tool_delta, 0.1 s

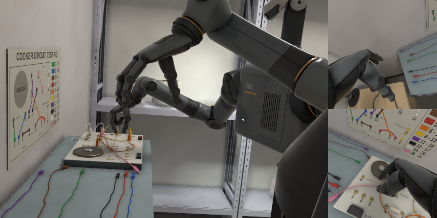R -157 337 1345, 10 95 -29, -100 9 -4, 6, tips 17 30 124, 25 62 125, 6 44 75, -13 40 66. L -20 96 665, 0 100 0, 93 0 36, 96, tips 17 13 122, 29 -106 123, 6 -107 125, -18 -107 121. Base. Camera 468, 1 17 99, 100 -8 0

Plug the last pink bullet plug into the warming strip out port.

R546479527506492481501t500500500i500500500m500500500r500500500 L500500500 B500500500
